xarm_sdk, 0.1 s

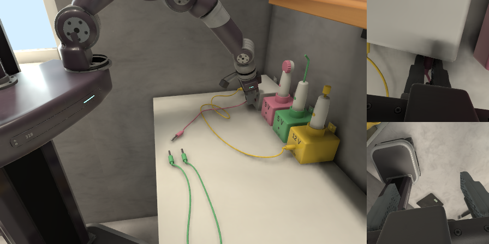R 263 -356 262, 0 0 -100, 0 -100 0, 94. L 475 551 40, 11 38 -92, 47 -83 -29, 15. Base. Camera 584 -338 477, -35 78 -52, 92 38 -4
right.set_servo_cartesian([262.6, -356.1, 261.8, 179.9, 0.1, 0.0])
right.set_gripper_position(850)
left.set_servo_cartesian([474.5, 551.1, 39.9, -162.6, -16.0, 24.7])
left.set_gripper_position(133)
base.move(0.0, 0.0, 0.0)

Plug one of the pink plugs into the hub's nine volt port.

right.set_servo_cartesian([261.7, -356.8, 261.7, 180.0, 0.0, 0.0])
left.set_servo_cartesian([471.9, 549.8, 41.0, -162.6, -16.0, 24.8])
left.set_gripper_position(250)
